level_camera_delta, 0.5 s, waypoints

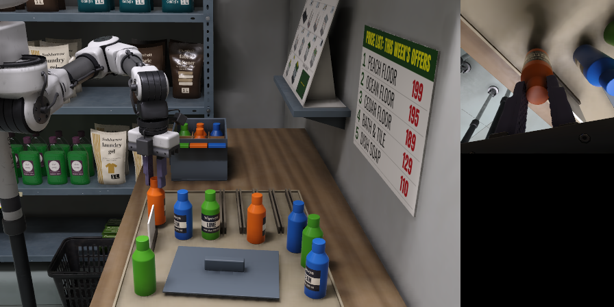R -170 459 1066, 0 100 -1, 89 0 -45, 23. Base. Camera 587, 0 34 94, 100 -1 0

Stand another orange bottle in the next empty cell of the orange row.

R504396514500496500477 B500500500
